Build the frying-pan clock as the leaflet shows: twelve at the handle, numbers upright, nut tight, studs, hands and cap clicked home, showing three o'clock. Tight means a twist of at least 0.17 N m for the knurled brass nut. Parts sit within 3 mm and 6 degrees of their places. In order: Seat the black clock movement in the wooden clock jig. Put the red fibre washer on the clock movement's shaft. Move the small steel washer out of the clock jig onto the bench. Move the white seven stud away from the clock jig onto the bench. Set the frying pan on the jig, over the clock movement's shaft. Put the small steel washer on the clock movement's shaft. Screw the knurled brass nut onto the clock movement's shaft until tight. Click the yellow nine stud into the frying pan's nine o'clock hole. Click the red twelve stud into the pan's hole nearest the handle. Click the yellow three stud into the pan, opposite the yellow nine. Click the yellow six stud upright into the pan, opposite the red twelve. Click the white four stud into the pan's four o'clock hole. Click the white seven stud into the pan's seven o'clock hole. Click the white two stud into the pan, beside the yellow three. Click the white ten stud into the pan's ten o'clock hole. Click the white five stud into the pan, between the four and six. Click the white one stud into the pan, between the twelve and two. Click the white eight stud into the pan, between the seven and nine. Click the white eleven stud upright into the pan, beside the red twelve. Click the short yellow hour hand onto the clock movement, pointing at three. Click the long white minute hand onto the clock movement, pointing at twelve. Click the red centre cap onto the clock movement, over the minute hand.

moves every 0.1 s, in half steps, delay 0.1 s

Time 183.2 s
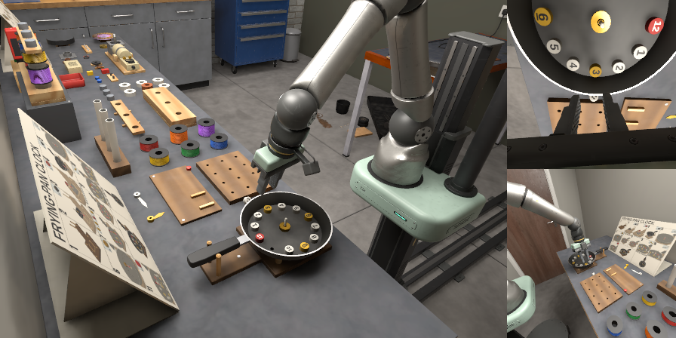C535 R512629418482596522423500436029e578524455

R470560532507508507500
R487548513
R497526502501502502500
R502510499
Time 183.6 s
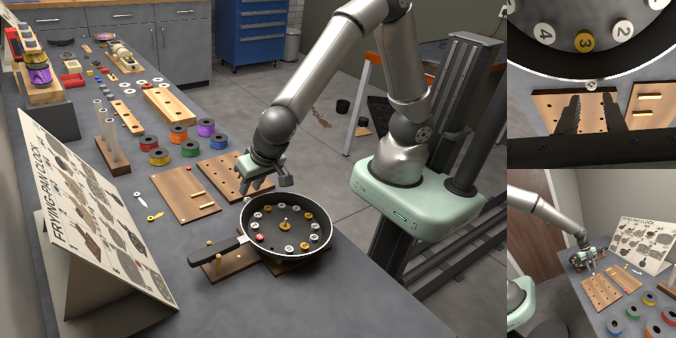C535 R506639424480594527419500441029e573527453

R502502499
hold
hold
R498516501499498498500
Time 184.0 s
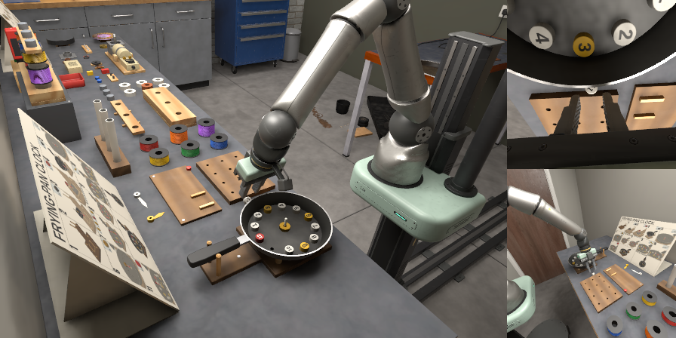C535 R506640424480594528419500441029e572528452

R495530503
R495536503
R500532500
R502520499
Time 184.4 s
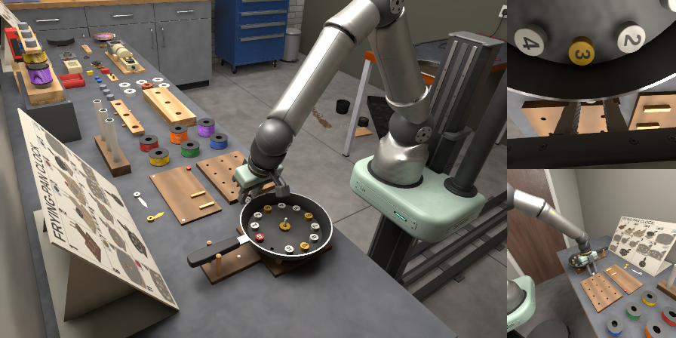C535 R505646425480594527419500441029e569530452

R501508502
hold
R500500500500500500470
hold
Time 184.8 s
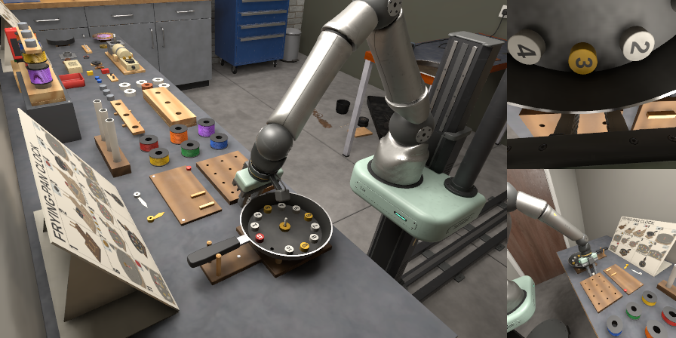C535 R506648425480594527419500441027e568531451

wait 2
R500498500
R500488500
R500478500
R498476501495500496500
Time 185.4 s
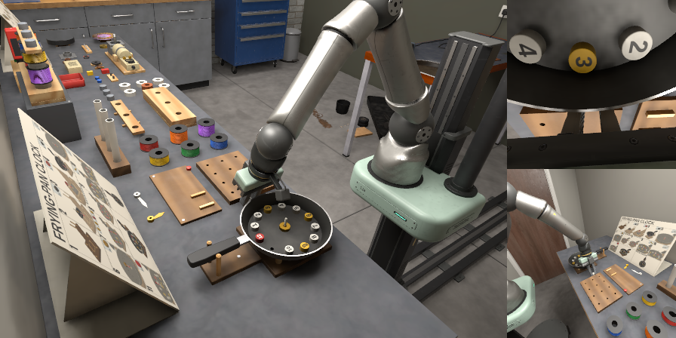C535 R506647425480594527419500441018e569530451

R496482505485500488500
R493486512469500475500
R491488515456500467500
R488490515456500469500
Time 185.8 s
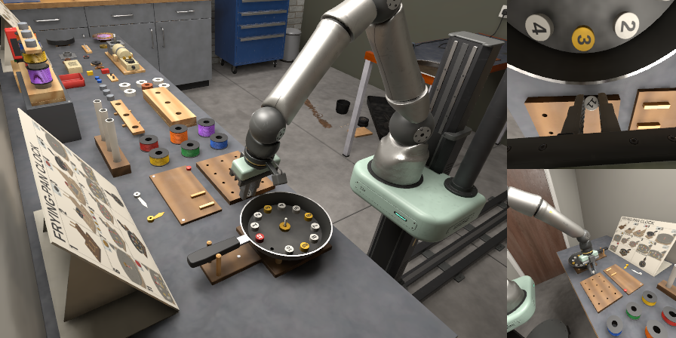C535 R505643426489598516420501441018e568529458

R489494509463500474500e466522575
R494496509466500474500e464528569
R493498512466500474500
R492502513460500469500
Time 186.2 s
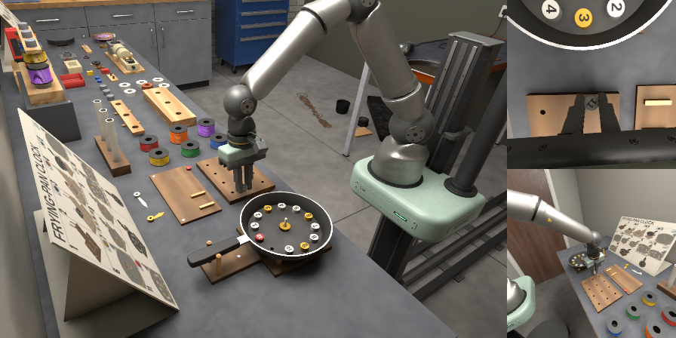C535 R503641429511598486420500441018e562533475

R490506514452500464500
R492512513462502472500
R497516507478502485500
R500512500491500494500
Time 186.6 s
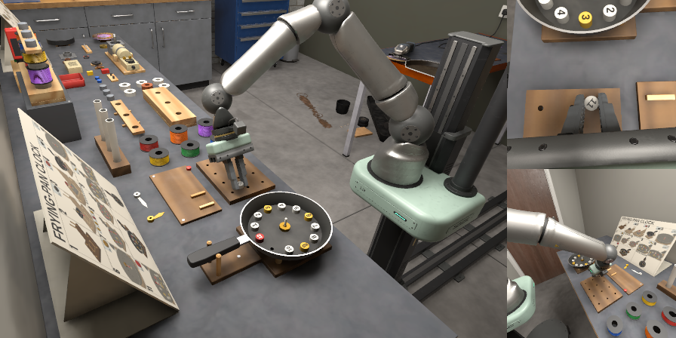C535 R501643432532584456419500441018e551546492

R498506501
R500502500
hold
hold
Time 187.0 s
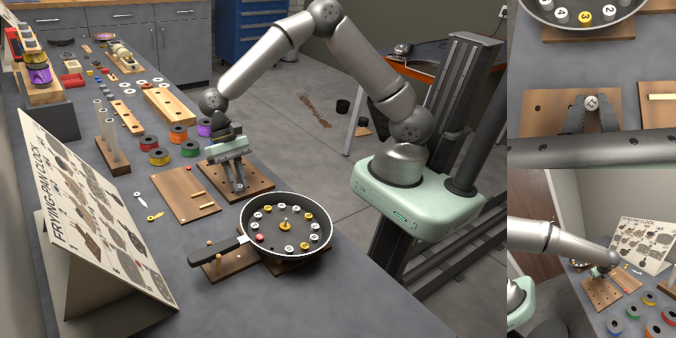C535 R501644432534582454419500441018e550548493

R500502500500500500510
R500502500500500500508
hold
hold
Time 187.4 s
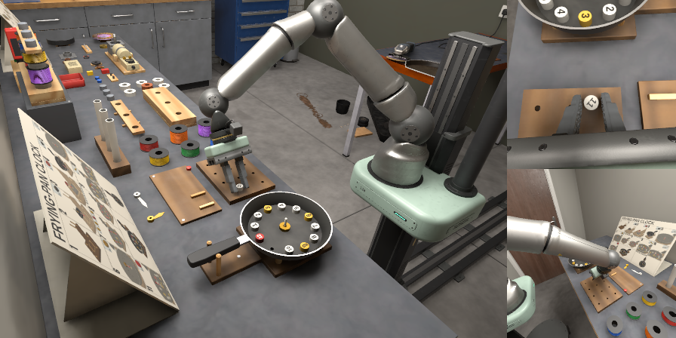C535 R501644432534582454419500441026e550548493

R500496500501502502500
R500488500503506501500
R500484500507522503503
R500486500512546507500
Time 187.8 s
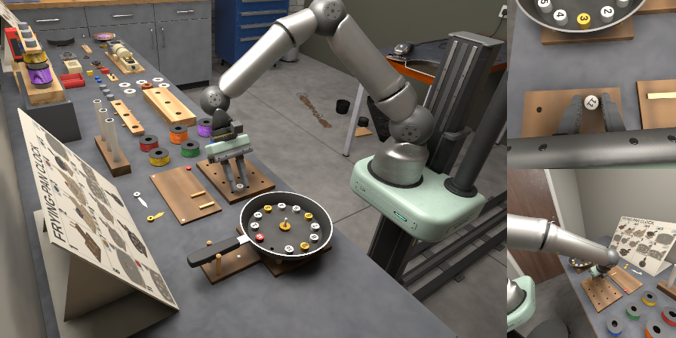C535 R501642432529584454415501448028e553544492

R501486502518566509500
R499490503524576508500
R498492501524578503500
R498494501522576500500
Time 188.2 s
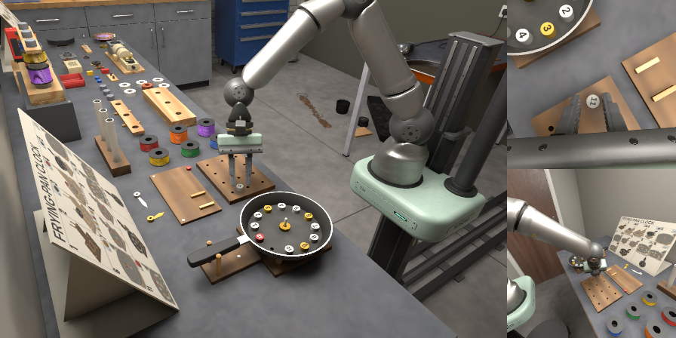C535 R501640432503591459400500493029e564533486

R500494500521562498500
R500496500515542497500
R498498501512540497500
R501498502513550494500
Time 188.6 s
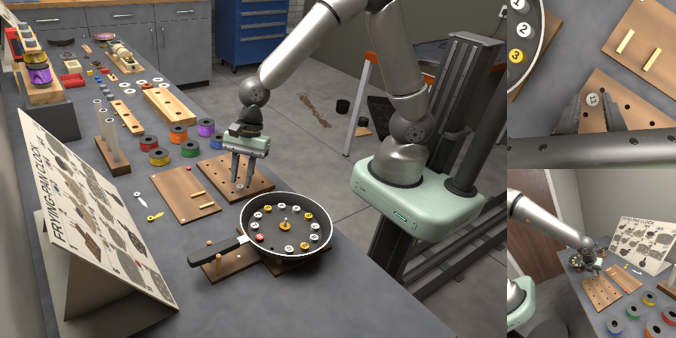C535 R501639432489596475408500540029e573526471

R502496499517560489500
R498496501519572485500
R497496499518578483500
R500498500514578481500
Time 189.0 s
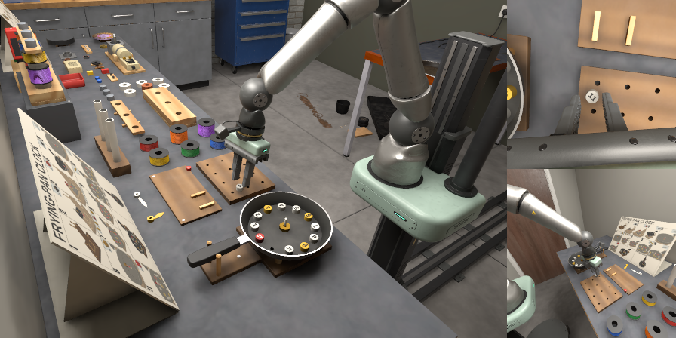C535 R501638432490599491435500576029e575525463

R500502500511566483500
R500504500507544488500
R500504500503524493500
R498502501501510497500
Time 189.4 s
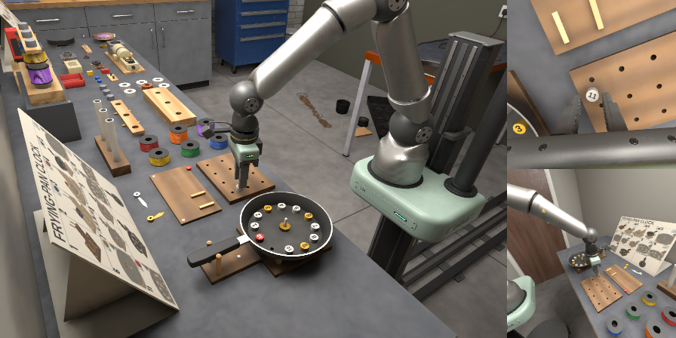C535 R501639432499600500472499596029e572527455

R500500500
hold
hold
R500506500499490498500
R498514501499480498500
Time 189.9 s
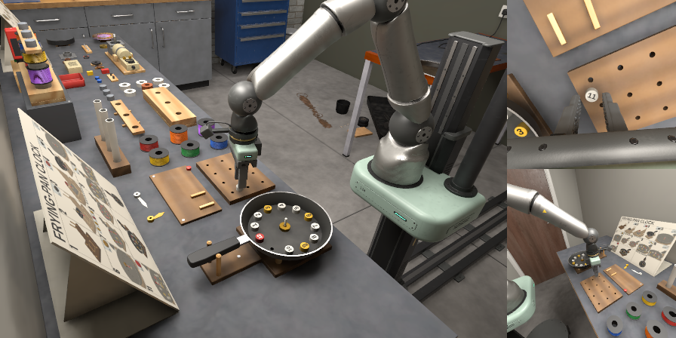C535 R501639432500600500471500596029e571528455

R498520501
R500524500500494500500
R500516500
R500506500
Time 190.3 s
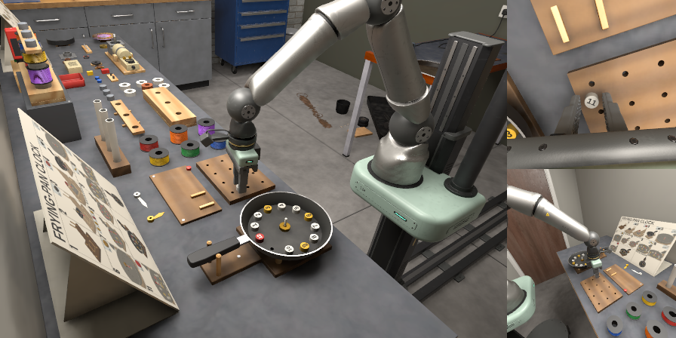C535 R500643432500600500465500593029e569529455

hold
R500502500500500500471
hold
hold
hold
